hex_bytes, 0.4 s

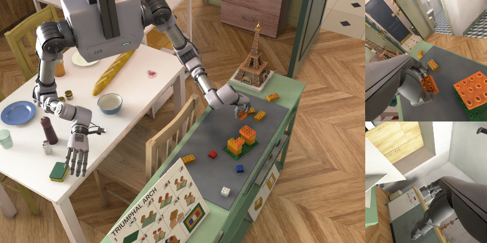R -426 1253 948, -18 71 -68, 33 -61 -72, 96, tips 15 -12 123, 26 105 124, 5 106 125, -16 106 122, -40 102 103. L 254 1454 1431, 1 100 0, -71 0 -70, 41, tips 14 -19 124, 23 -75 125, 5 -75 125, -12 -42 56, -28 -40 52. Base. Camera 2356, -2 72 69, 100 3 0

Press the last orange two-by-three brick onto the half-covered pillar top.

8008008008008008000008008008008008008008008008008008008008008008009DFBF574E7FB7EF864B99800800800800800800800800800800800800800800800800800800
